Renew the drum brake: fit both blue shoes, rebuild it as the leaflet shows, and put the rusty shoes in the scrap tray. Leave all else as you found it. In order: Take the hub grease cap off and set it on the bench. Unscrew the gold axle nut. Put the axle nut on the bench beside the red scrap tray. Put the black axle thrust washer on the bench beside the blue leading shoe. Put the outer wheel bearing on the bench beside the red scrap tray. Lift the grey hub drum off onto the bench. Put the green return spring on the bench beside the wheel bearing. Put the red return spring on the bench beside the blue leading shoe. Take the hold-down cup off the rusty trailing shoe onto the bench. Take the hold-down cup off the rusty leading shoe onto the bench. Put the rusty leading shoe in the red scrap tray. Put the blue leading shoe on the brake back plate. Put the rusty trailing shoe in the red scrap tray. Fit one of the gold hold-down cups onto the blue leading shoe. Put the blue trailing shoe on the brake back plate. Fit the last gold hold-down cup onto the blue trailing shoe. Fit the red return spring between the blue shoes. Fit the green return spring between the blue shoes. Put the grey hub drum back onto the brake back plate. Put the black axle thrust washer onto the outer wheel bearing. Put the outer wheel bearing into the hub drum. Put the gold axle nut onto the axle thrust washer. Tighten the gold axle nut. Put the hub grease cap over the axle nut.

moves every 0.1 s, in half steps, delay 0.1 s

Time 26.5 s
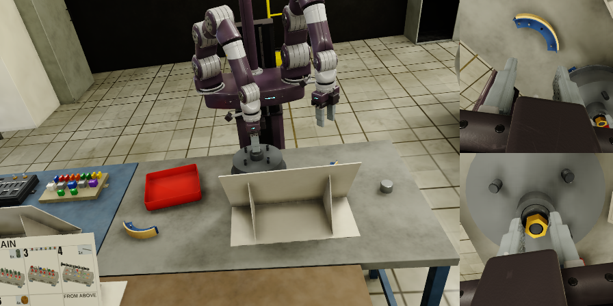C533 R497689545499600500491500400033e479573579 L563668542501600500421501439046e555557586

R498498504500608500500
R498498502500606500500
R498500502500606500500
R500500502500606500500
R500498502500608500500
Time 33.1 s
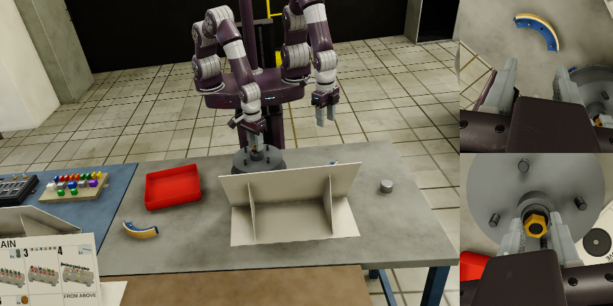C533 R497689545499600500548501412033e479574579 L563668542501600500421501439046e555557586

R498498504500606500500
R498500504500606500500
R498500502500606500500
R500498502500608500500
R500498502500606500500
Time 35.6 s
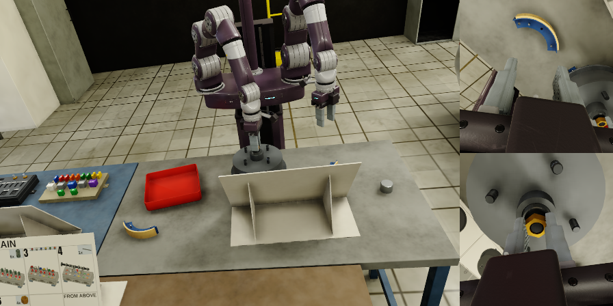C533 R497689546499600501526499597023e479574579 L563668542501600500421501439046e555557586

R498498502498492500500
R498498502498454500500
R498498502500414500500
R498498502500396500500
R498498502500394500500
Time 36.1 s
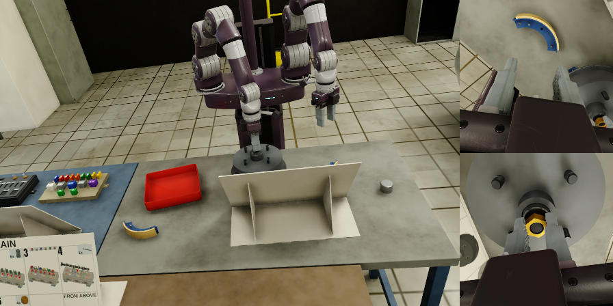C533 R497689546499600501473499596023e479574579 L563668542501600500421501439046e555557586

R498498500500394500500
R498498500500394500500
R500498500500394500500
R500498500500394500500
R500498500500394500500
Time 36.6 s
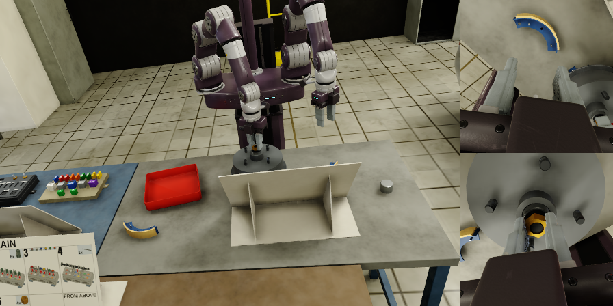C533 R497689546499600501408499538023e479574579 L563668542501600500421501439046e555557586

R500498500500392500500
R500498500500392500500
R500498500500394500500
R500498500500394500500
R500498500500392500500
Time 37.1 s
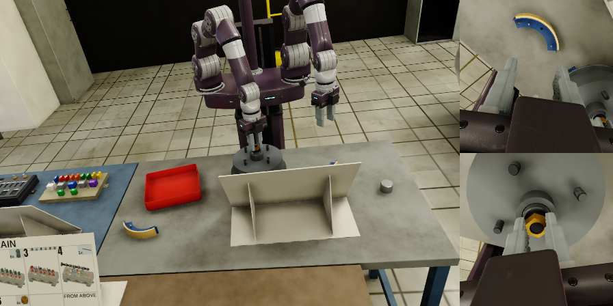C533 R496689546499600500418500442023e479574579 L563668542501600500421501439046e555557586

R500498500500394500500
R500498500500394500500
R500498500500392500500
R502498500500394500500
R502498500500394500500
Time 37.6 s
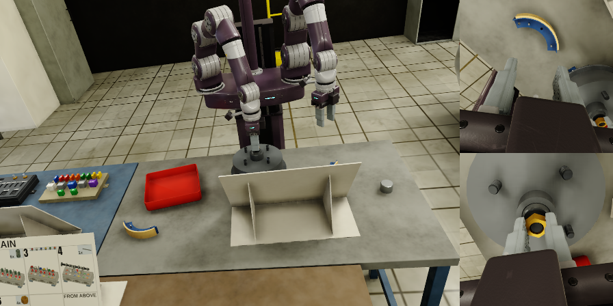C533 R496689546499600500505501400023e479574579 L563668542501600500421501439046e555557586

R502498502500392500500
R502498502500394500500
R500498502500394500500
R500498502500394500500
R500498502500392500500
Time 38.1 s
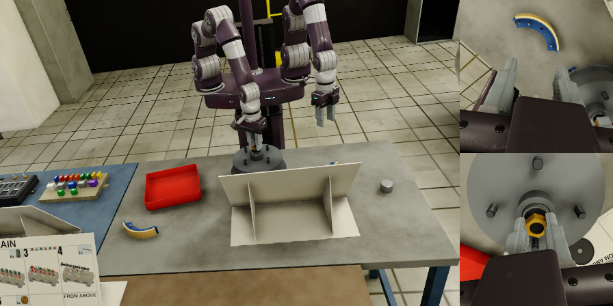C533 R496689545499600500587501451023e479574580 L563668542501600500421501439046e555557586

R500498502500392500500
R500498502500400500500
R500498502500438500500
R500498502500478500500
hold
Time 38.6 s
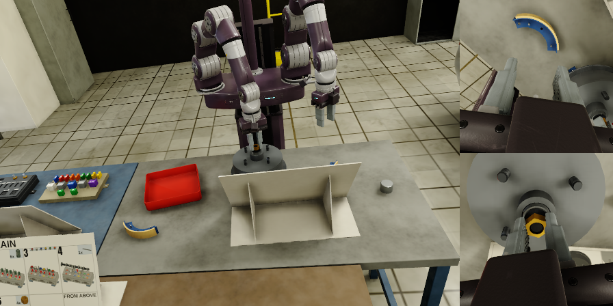C533 R497689545499600500596501526023e479574580 L563668542501600500421501439046e555557586

hold
R500498502500500500510
hold
hold
hold
R498498502500508500500
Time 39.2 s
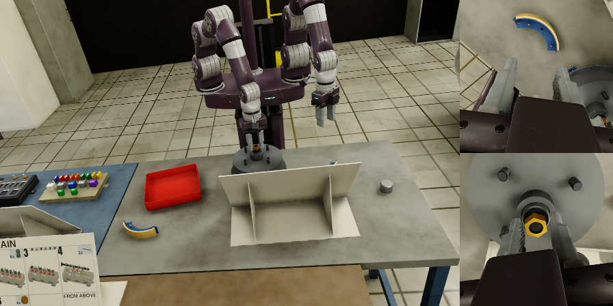C533 R497689545499600500596501527033e479574580 L563668542501600500421501439046e555557586

R498498502500546500500
R498498502500586500500
R498500504500604500500
R498500504500606500500
R500498502500606500500
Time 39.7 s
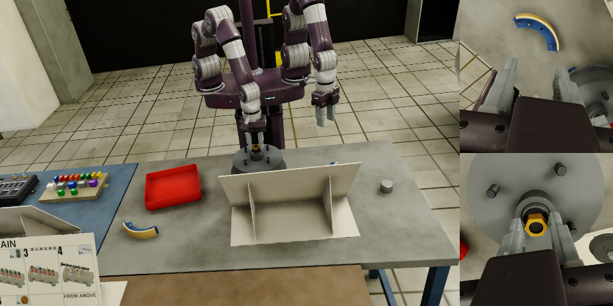C533 R497689545499600501594501465033e479574579 L563668542501600500421501439046e555557586

R500498502500606502500
R498498502500606502500
R498498502498606500500
R498498502498606500500
R500498504500608500500
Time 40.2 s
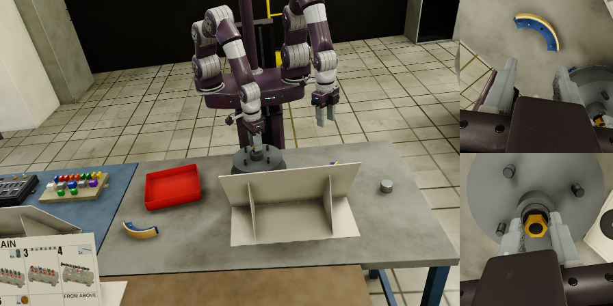C533 R497689545499600500520500402033e479573580 L563668542501600500421501439046e555557586

R500498502500606500500
R498500502500606500500
R498500502500608500500
R500498502500606500500
R500498502500606500500
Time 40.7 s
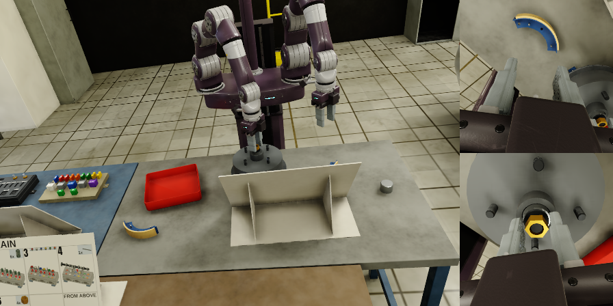C533 R497689545499600501435500424033e479574580 L563668542501600500421501439046e555557586

R498498502500606500500
R498498502498608500500
R500498502498606500500
R500498504500606498500
R498498502500606498500
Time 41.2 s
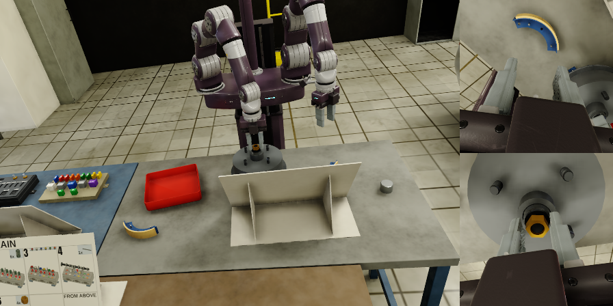C533 R497689545499600501401499514033e479574580 L563668542501600500421501439046e555557586

R498498502500606500500
R498500502500608500500
R500500502498606500500
R500498502498606500500
R500498502500606500500
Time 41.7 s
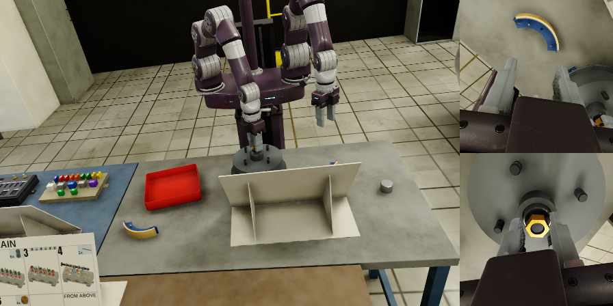C533 R497689545499600501459499591033e479574580 L563668542501600500421501439046e555557586

R498498502500600500500
R498498502500562500500
R498498502500522500500
hold
R500498502498500500467
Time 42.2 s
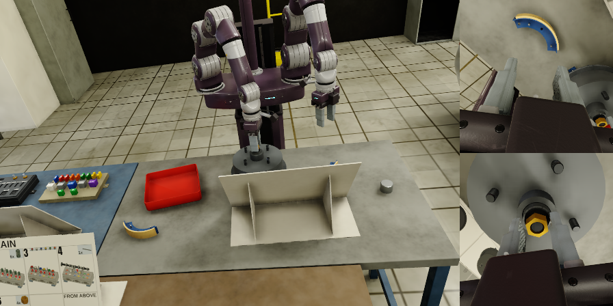C533 R497689545499600501525499597033e479574580 L563668542501600500421501439046e555557586

hold
R498498502
hold
R498498502500492500500
R498498502500454500500
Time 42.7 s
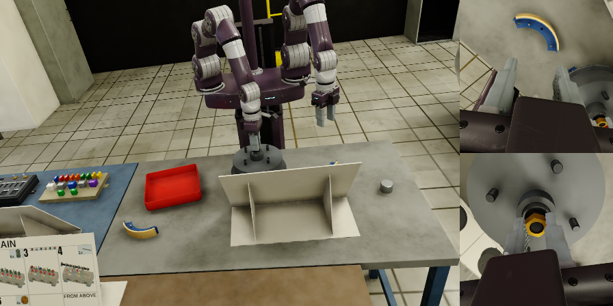C533 R497689545499600500526500597023e479574580 L563668542501600500421501439046e555557586

R498498502500414500500
R498498502500396500500
R498498502500394500500
R498498500500394500500
R498498500500394500500
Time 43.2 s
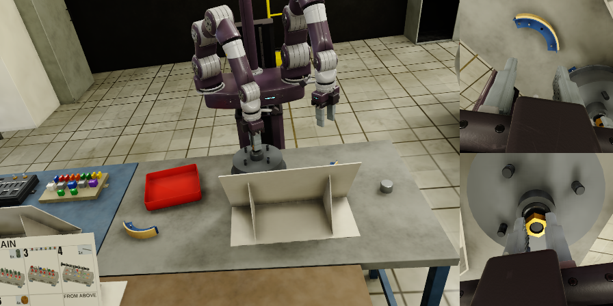C533 R497689546499600500454499589023e479574580 L563668542501600500421501439046e555557586

R498498500500392500500
R498498500500392500500
R498498500500392500500
R500498500500392500500
R500498500500392500500
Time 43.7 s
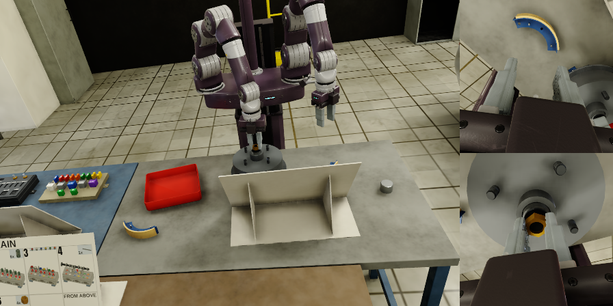C533 R497689546500600501400500499023e479574580 L563668542501600500421501439046e555557586

R500498500500392500500
R500498500500392500500
R500498500500394500500
R500498500500394500500
R502498500500392500500
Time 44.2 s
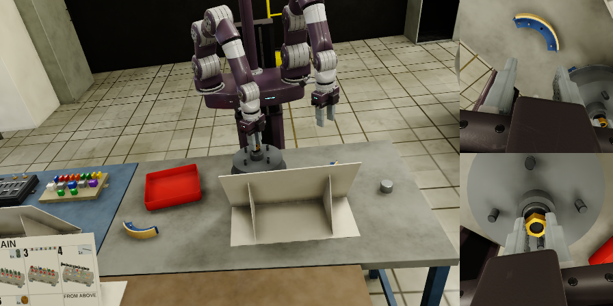C533 R496689546499600501439500421023e478574580 L563668542501600500421501439046e555557586

R502498500500394500500e505496494 Le500500502
R502498500500394500500
R502498500500392500500
R502498502500392500500
R502498502500394500500
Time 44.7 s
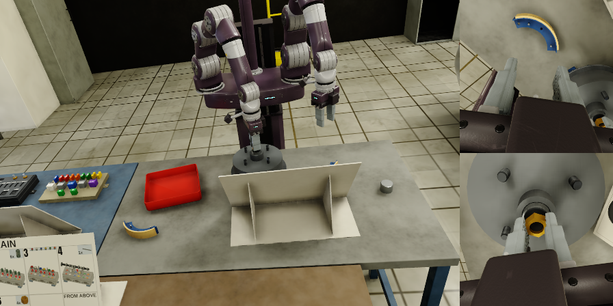C533 R496689545499600501544501410023e479573579 L563668542501600500421501439046e555557586

R502498502500394500500
R502498502500392500500
R502498502500392500500
R500498502500394500500
R500498502500400500500
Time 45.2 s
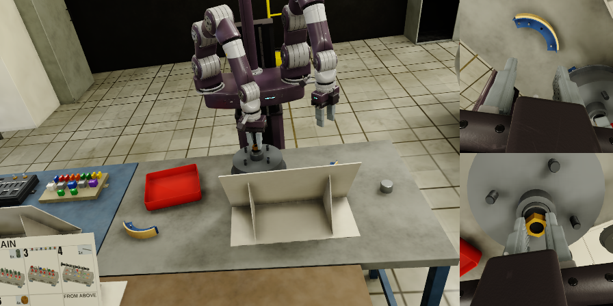C533 R496689545499600500599501489023e479573579 L563668542501600500421501439046e555557586

R500498502500436500500
hold
hold
hold
R500498502500500500510
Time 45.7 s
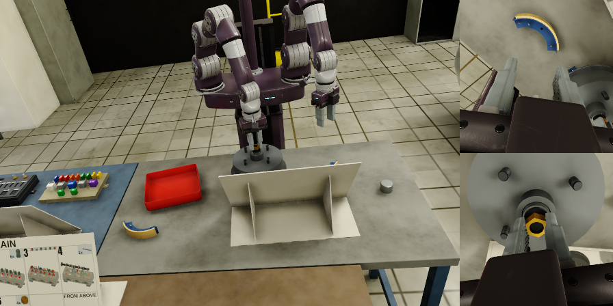C533 R497688545499600500596501527023e479573579 L563668542501600500421501439046e555557586

hold
hold
hold
R498500504500524500500
R498500504500564500500
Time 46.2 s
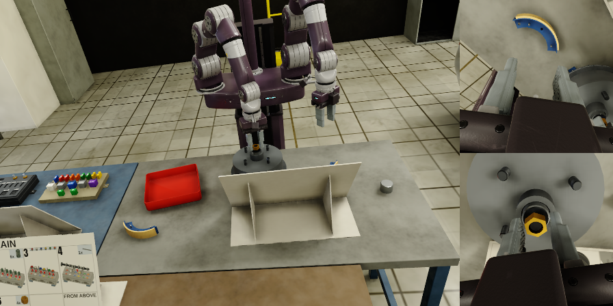C533 R497688545499600500597501525033e479573579 L563668542501600500421501439046e555557586

R498498502500590500500
R498498502500600500500
R500498502500602500500
R500498502500600500500
R498498502500600500500
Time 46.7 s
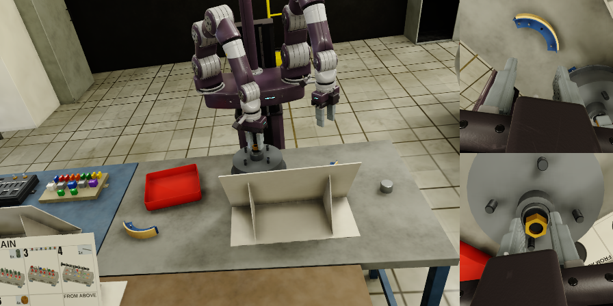C533 R497688545499600501576501435033e479573579 L563668542501600500421501439046e555557586

R498498502500602502500
R498498502500600502500
R500500502498600500500
R500500502498602500500
R498498504500602500500
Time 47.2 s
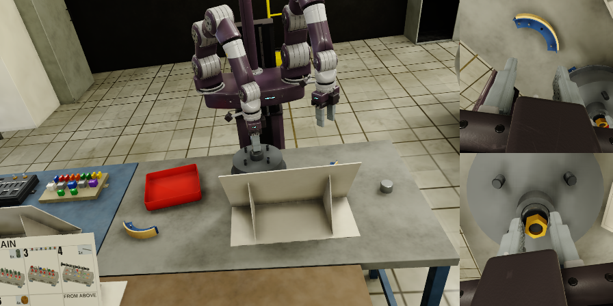C533 R497689545499600500501500400033e479573579 L563668542501600500421501439046e555557586

R498498504500600500500
R498498502500600500500
R500498502500600500500
R500498502500602500500
R500500502500600500500
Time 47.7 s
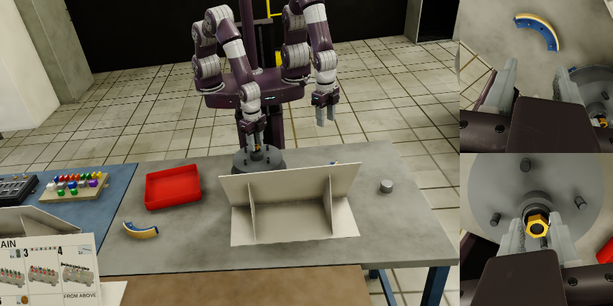C533 R497688545499600501419499441033e479573579 L563668542501600500421501439046e555557586

R498500502500600500500
R498498502498602500500
R498498502498602500500
R500498504500600498500
R500498502500600498500
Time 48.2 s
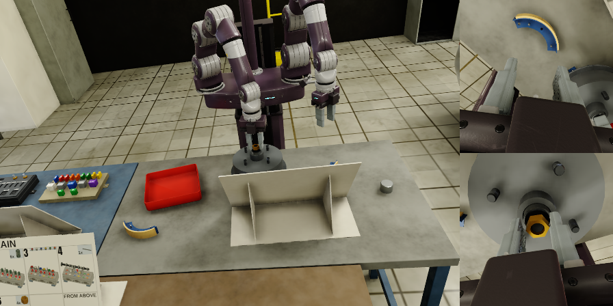C533 R497689545499600501409499541033e479573579 L563668542501600500421501439046e555557586

R498498502500578500500
R498498502500538500500
hold
hold
R498498502498498500467
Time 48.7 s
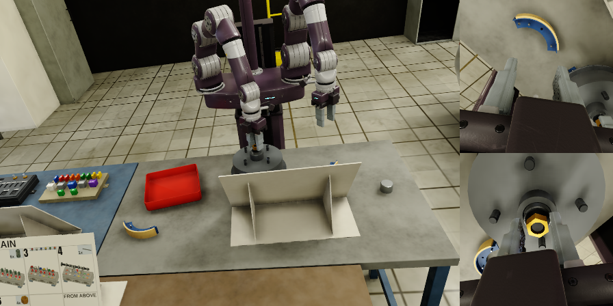C533 R497688545500600501429499570033e479573579 L563668542501600500421501439046e555557586

hold
R500498502500500500500
hold
R500498502500476500500
R500498502500432500500
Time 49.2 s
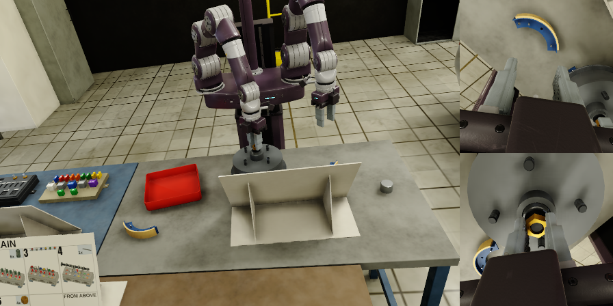C533 R496688546499600501427499569023e479573579 L563668542501600500421501439046e555557586

R500498502500400500500
R500498502500392500500
R500498502500390500500
R500498502500390500500
R500496502500390500500
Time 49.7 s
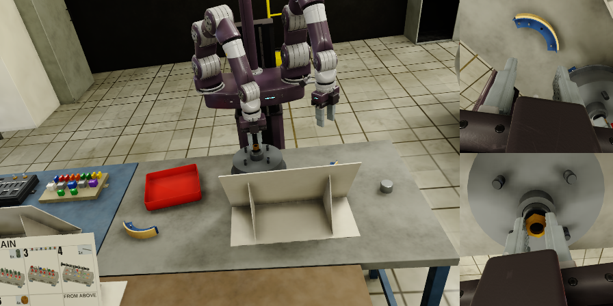C533 R497688546499600501402499482023e479573580 L563668542501600500421501439046e555557586

R500496502500390500500
R500496502500390500500
R500496502500390500500
R500496502500390500500
R500496502500390500500
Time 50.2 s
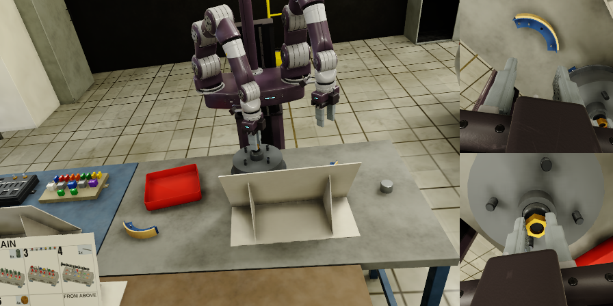C533 R497688546499600500465500406023e479573580 L563668542501600500421501439046e555557586

R500494502500390500500
R500494502500390500500
R500494502500390500500
R500494500500390500500
R500494500500390500500
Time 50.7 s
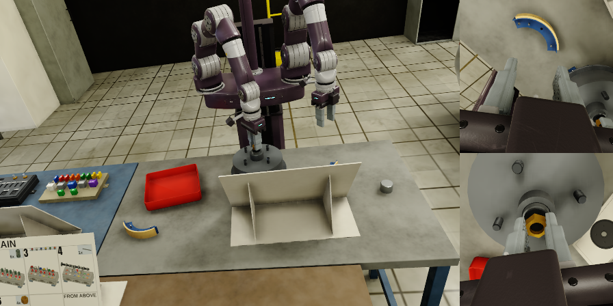C533 R497688546499600500571501429023e479573580 L563668542501600500421501439046e555557586

R500494500500390500500
R500494500500392500500
R500492500500390500500
R500492500500414500500
R500494502500458500500
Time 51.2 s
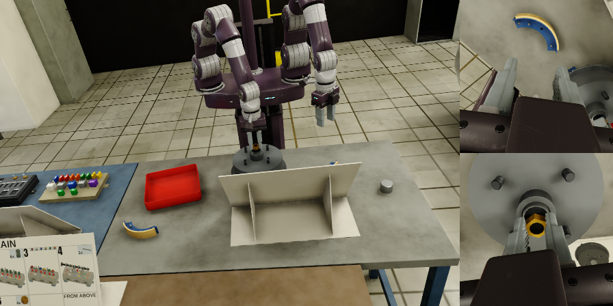C533 R497687545499600501598501518023e479573580 L563668542501600500421501439046e555557586

hold
hold
R498486502 L486500502500508500500
R496472502500504500500 L470502503500518500500
R477468508500514500500 L445506506500534500500
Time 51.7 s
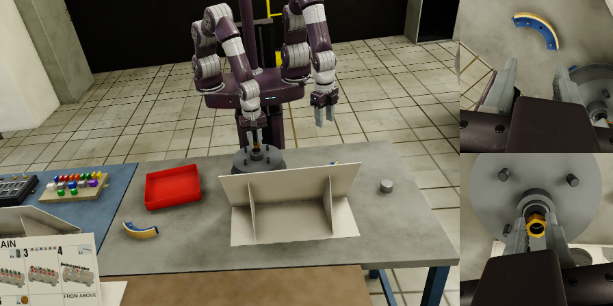C533 R497686545500600500598500522023e478572581 L561668542501600500418501443046e554558586

R454474515500528500500 L423510508500548500500
R427496522500546500500 L409512508500556500500
R409518525500558502500 L405514506500560502500
R403536526500562502500 L403516506500562502500
R405548524500560502500 L403516506500562502500
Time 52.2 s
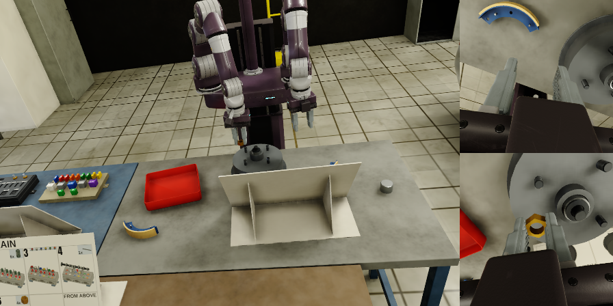C533 R480685549500600500599500485023e470567584 L539672543502600500401502487046e545559584

R411556525500556502500 L405514508500560504500
R417564525500554502500 L405514508500560504500
R423570524500550502500 L405514508500560502500
R427574522500546502500 L405514506500562502500
R431578521500544502500 L407514506502560502500
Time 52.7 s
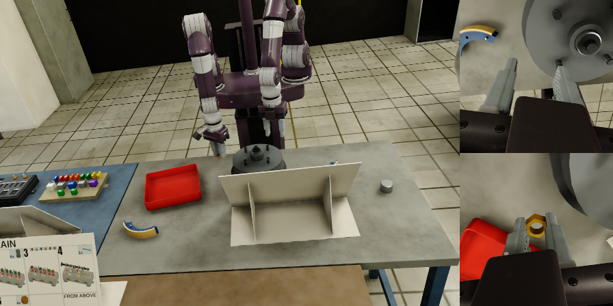C533 R456704556500600501576500436023e456579573 L511677545501600500412501548046e529563581

R438578518500540502500 L415512505502554502500
R458566514498526502500 L437508503500540504500
R481548508498514502500e482548500 L461504504500526504500e488504499
R496524504 L483502504500512502500e488504497
hold
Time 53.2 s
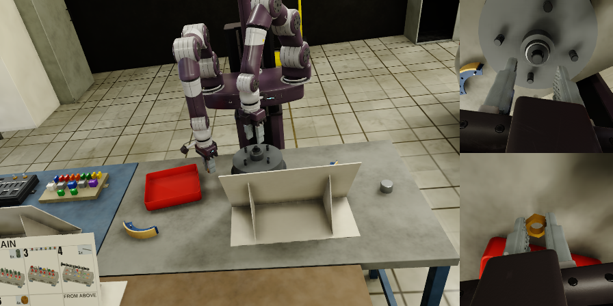C533 R446719558500600500561500421023e448593568 L496679545501600500432501573046e521567580

hold
R502498502500500500500
hold
L500498502
hold
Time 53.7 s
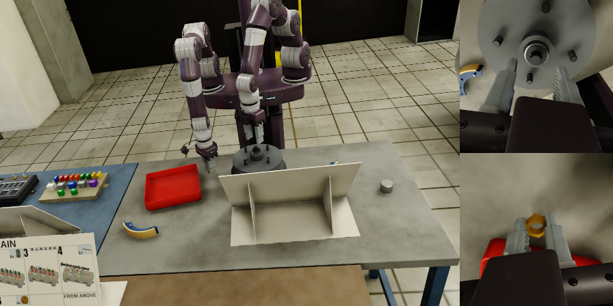C533 R447719558500600500561500420023e448593569 L496680545500600500432500573046e521567580

hold
L504498502
R502498500 L504498502
hold
hold
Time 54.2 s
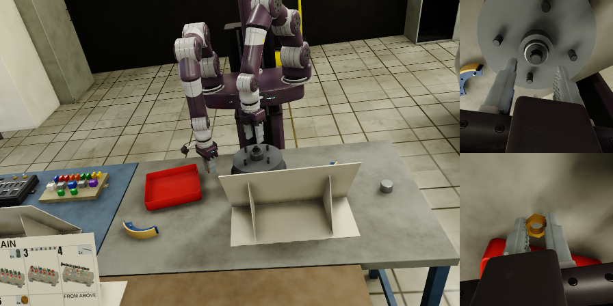C533 R447719558500600500561500421023e448593569 L497679546500600500432500573046e521567580

hold
R504510504 L502510502
R504520504 L502524502
R504524502 L502540502
R502524502 L502548504
R502518502 L502538502
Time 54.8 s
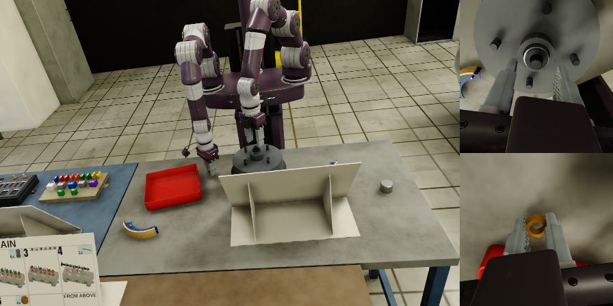C533 R447723559500600500561500421023e448596568 L497685546500600500432500573046e519570577

R500510502 L502522502
L502510502
hold
hold
L500498502500500500460
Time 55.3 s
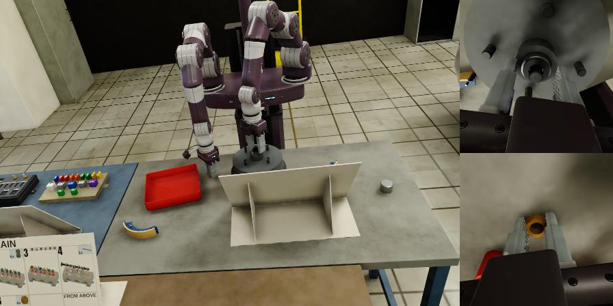C533 R447725559500600500561500421023e448599568 L497691546500600500432500573046e517573574

L502498502500500500460
L502498502500500500460
hold
hold
hold
R502502502
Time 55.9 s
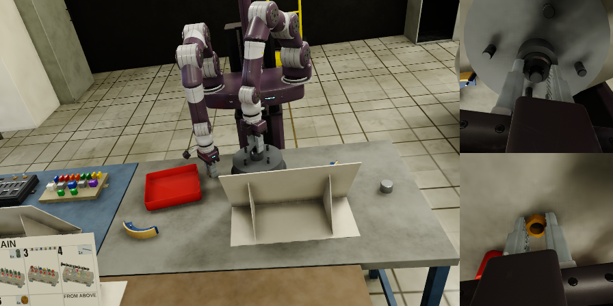C533 R447725559500600500561500421023e448599568 L497691546500600500432500573030e517573574

R502498502500500500517
hold
hold
hold
R500494500 L502494502
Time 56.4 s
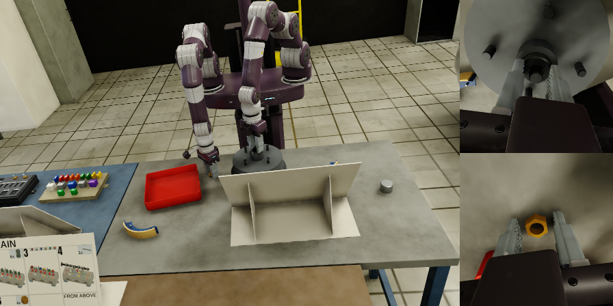C533 R447725559500600500561500421040e449599568 L497691546500600500432500573030e517573574

R500482500 L500476502
R504466500e503468494 L504458500e505488511
R517440494 L523454494
R532420487500498500511 L544462487
R546412481 L569488477
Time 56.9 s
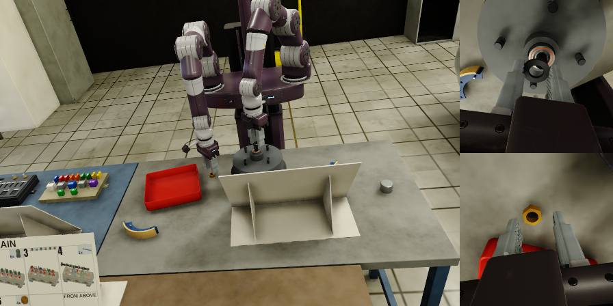C533 R450713557500600500561500421051e451587570 L501682544500600500432500573030e523567577

R555414476502498500500e538430524 L588512469e521500490
R559420470502496500500 L592532468498500500500
R564426469 L588546467
R572434469500496498500 L582556470
R577440472500494498500 L577562474
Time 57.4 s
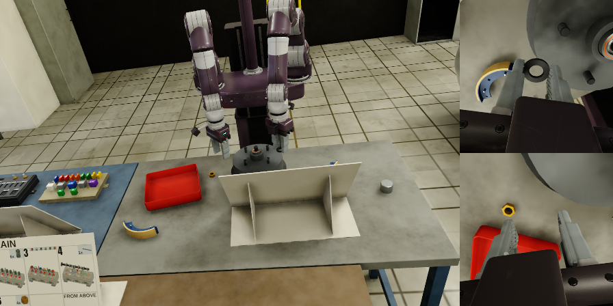C533 R466692549499600500563501423051e462572579 L524691535499600500432499573030e534573567

R586448481502494498500 L571570477
R591454492502496498500 L565576479
R593468498500496498500 L558580480
R591480500500494498500 L552580481
R574492502 L535568490
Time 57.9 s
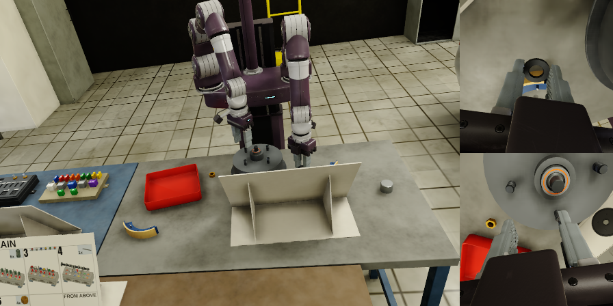C533 R487682546499600500567501425051e471568583 L540710529499600501432499573030e542586556

R552496502500498498500 L519550496
R526498503500498498500 L504526498
R508498503
L498498504
hold
